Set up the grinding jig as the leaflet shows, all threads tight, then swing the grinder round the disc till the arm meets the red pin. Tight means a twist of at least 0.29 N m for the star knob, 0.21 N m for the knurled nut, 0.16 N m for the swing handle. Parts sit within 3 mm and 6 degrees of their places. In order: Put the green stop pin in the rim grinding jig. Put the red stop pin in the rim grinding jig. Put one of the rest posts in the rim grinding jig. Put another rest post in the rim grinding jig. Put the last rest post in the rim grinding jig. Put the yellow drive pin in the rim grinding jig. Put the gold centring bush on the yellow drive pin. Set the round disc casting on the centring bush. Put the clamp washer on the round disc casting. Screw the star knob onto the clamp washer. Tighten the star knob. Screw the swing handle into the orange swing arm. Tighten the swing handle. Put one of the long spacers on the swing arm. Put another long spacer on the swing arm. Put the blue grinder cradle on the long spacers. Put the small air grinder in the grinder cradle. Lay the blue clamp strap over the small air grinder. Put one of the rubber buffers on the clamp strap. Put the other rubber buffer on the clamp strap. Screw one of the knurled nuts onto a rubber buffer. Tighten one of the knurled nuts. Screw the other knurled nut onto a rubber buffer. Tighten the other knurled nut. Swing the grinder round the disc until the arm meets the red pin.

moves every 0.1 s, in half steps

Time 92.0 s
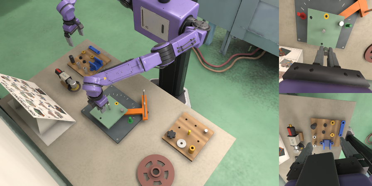C555 R395738516500600500545500589094e415682598 L441750398501600502575500433017e517688432

L474570499
L490546497
L497522494
L500510496
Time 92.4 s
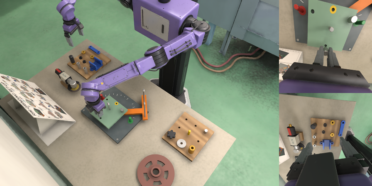C555 R395737516500600500545500589094e415682598 L438759398500600501575500433017e512697437

hold
hold
hold
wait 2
L500508500
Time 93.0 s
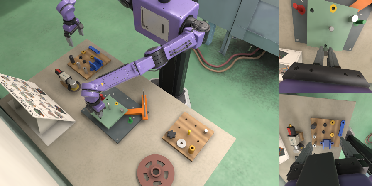C555 R395737516500600500545500589094e415682598 L438760398500600500575500433017e511697437

L500518500
L500526500
L500528500
L500524498
